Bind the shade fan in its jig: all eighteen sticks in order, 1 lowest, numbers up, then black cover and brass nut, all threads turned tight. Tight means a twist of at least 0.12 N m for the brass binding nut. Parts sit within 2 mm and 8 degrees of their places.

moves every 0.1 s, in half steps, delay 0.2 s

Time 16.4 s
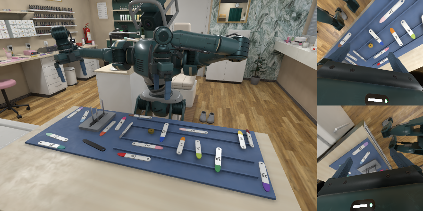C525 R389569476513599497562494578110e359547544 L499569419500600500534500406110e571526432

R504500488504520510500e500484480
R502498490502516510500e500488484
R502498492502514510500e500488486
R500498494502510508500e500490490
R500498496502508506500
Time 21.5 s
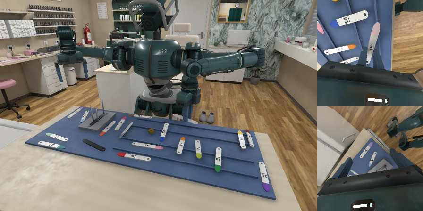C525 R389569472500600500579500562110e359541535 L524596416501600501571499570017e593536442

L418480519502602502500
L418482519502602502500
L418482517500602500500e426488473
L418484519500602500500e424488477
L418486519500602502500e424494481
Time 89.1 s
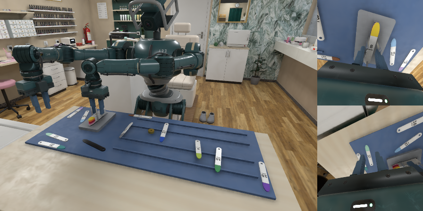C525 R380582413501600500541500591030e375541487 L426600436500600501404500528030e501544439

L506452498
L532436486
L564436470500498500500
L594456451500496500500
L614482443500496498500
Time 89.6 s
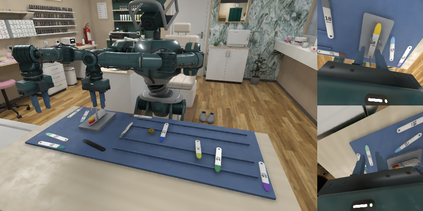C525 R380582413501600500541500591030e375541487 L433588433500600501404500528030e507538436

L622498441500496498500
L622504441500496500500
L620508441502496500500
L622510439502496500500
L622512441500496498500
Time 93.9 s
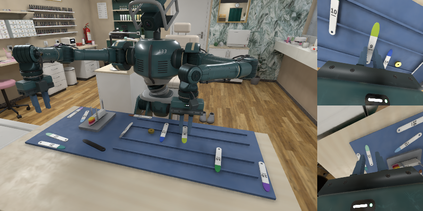C525 R380582413501600500541500591030e375541487 L515595394498600493402500519017e579544432

L384474559506504500500
L386478557506504500500
L386482557506504498500
L384482559506504498500
L386484557504504500500
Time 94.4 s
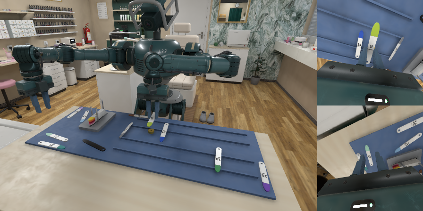C525 R380582413500600500541500591030e375541487 L488588407500600498402500521017e560541426

L384484557502504502500
L386488555500504502500
L384488557500504500500
L384492557500504500500
L386494555500504502500
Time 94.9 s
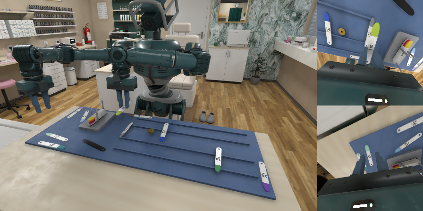C525 R380582413500600500541500591030e375541487 L457584422501600501403501525017e530538427

L400498549498504502500
L418502539
L446508524500502502500
L470512512500502502500
L490510504
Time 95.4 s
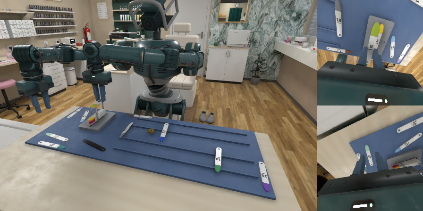C525 R380582413500600500541500591030e375541487 L430583435501600501404501528017e503536439

hold
hold
hold
L500504498
L500510498
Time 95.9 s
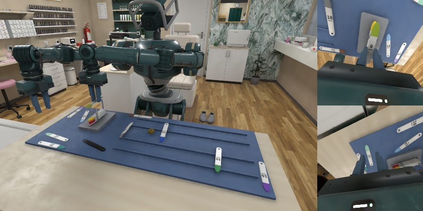C525 R380582413501600500541500591030e375541487 L426585436500600501404500529017e500537441

L500514498
L500518500
L500524500
L500526500
L500516500
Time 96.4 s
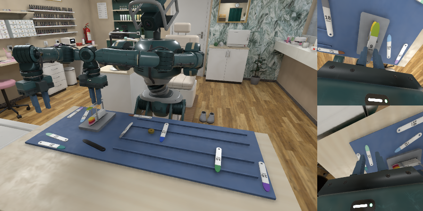C525 R380582413501600500541500591030e375541487 L426588436501600501404500529017e500539440

L500506500
hold
hold
L500516500
L500534500
L500540500
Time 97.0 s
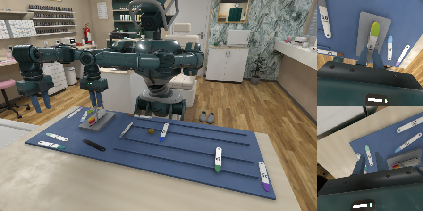C525 R380582413501600500541500591030e375541487 L426591436500600501404500529017e500541440

L500530500
L500518500
hold
hold
hold
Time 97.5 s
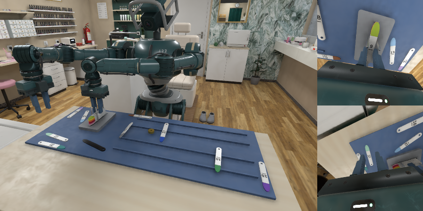C525 R380582413501600500541500591030e375541487 L426599436501600501404500529017e500545439

hold
L500500500500500500513
hold
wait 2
L500486500
L500460500
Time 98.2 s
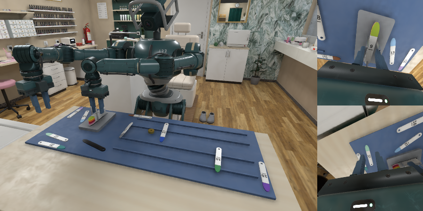C525 R380582413501600500541500591030e375541487 L426599436501600501404500529030e500545439

L518440490
L552434474
L586448453
L608472439
L620492433500502500500e618492451
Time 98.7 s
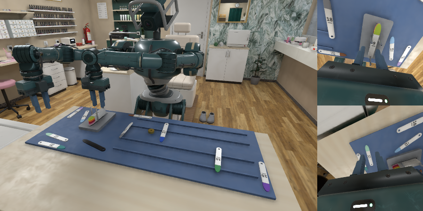C525 R380582413501600500541500591030e375541487 L431588434501600501404500529030e505539437

L624502433
L624506433
L624508433502502498500
L624510431
L622512433500502498500
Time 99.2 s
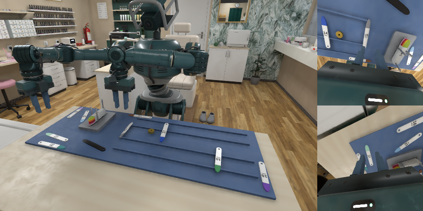C525 R380582413501600500541500591030e375540487 L461585418500600500404499530030e535538426

L622514433
L622514433
L624516433
L620516435500502498500
L622518433
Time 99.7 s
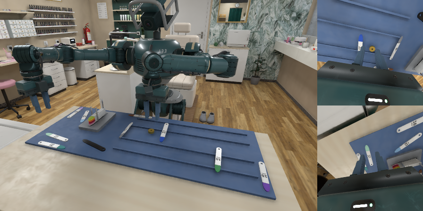C525 R380582413501600500541500591030e375540487 L493588400500600501405500531030e563541426

L620522433e564506526
L620524433500502500500
L620526433
L610530441
L594530447
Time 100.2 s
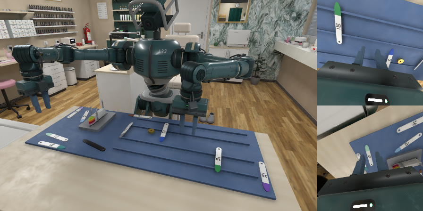C525 R380582413501600500541500591030e375541487 L525593384500600501405500532030e581544432

L566528464
L542526478
L520518488498502498500
L506508496
hold
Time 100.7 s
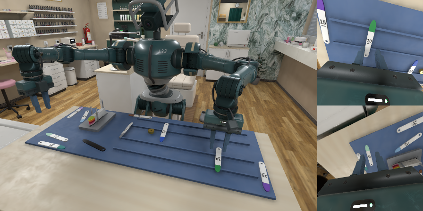C525 R380582413501600500541500591030e375540487 L547601372500600501406500533030e586548435

hold
hold
L498516498502500500500
L498530498
L498534500502498500500
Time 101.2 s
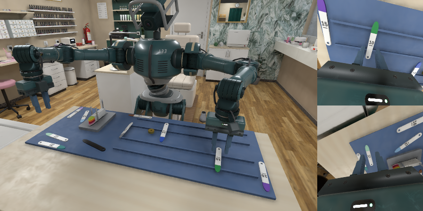C525 R380582413501600500541500591030e375540487 L548603372501600501406500534030e586549435

L500524500
L500514500
hold
hold
L500500500500500500470
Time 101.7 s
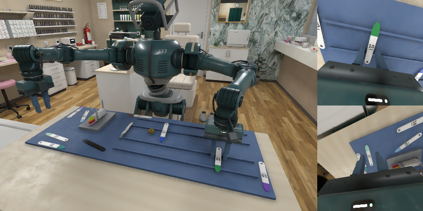C525 R380582413501600500541500591030e375540487 L548608372501600502406500533030e585551435

hold
hold
hold
L498496500
L494478504
L482456510
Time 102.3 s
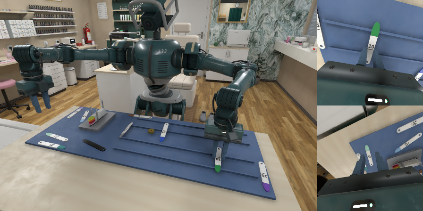C525 R380582413501600500541500591030e375540487 L548608372501600502406500533017e585551435

L448444528
L412446549
L392454559500500500500e472476486
L388464563
L386472563500498502500
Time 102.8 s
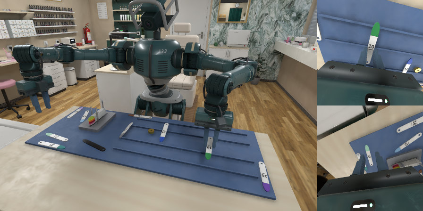C525 R380582413501600500541500591030e375541487 L534597379501600502406500533017e582546433

L384474565
L384476565
L384478563500498500500
L382482563
L384484565
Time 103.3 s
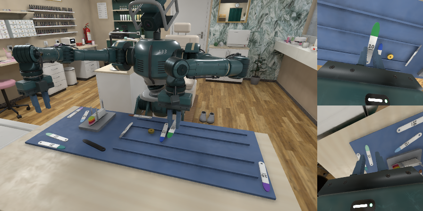C525 R380582413500600500541500591030e375541487 L504589395501600501405500532017e567542428

L384486565e412480491
L382486565500498502500
L382486565
L384488565
L384490565
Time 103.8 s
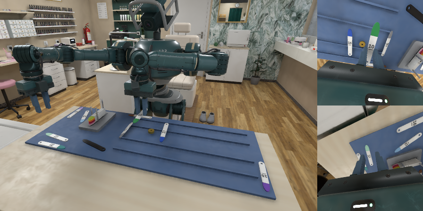C525 R380582413500600500541500591030e375541487 L476586410501600501405501530017e548538425

L384492563500498500500
L382494565
L386496563
L398500557
L418502545500500502500
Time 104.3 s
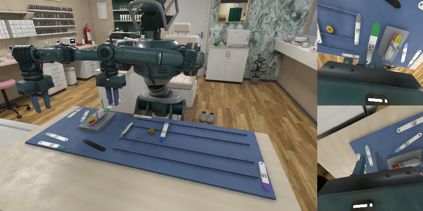C525 R380582413500600500541500591030e375541487 L445583426502600501404501529017e518536431

L446508528
L470512514
L488510504
hold
hold
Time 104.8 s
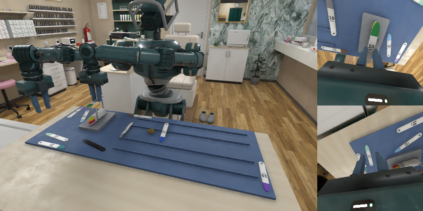C525 R380582413500600500541500591030e375541487 L427584436501600501404501529017e500537441

L502500500
hold
hold
L500504498500498500500
L500510498
L500516500
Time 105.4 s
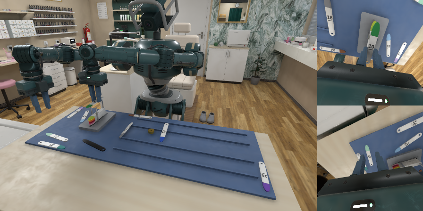C525 R380582413501600500541500591030e375541487 L426585436501600501404500529017e500537441

L500518500
L500522500
L500524500
L500518500
hold
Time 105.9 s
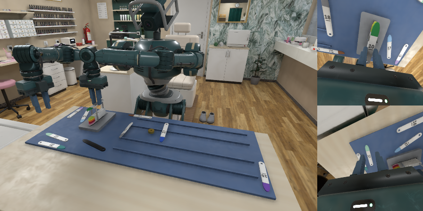C525 R380582413501600500541500591030e375541487 L426589436501600501404500528017e500539440

hold
hold
L500526500
L500548500
L500540500
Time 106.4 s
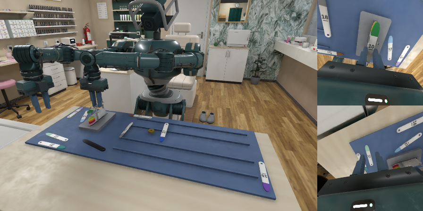C525 R380582413501600500541500591030e375541487 L426591436501600501404500528017e500540440

L500514500
hold
hold
hold
R514510490 L500500500500500500513
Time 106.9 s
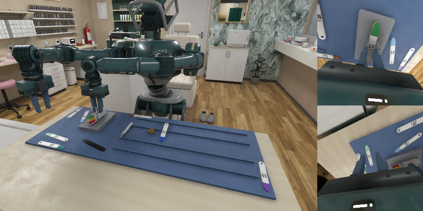C525 R380582413501600500541500591030e375541487 L426598436501600501404500528017e500544439

R528522478
R542548466 L500500500
R550568460 L500496500
R548576462 L500476500
R538566470 L504452498500496500500
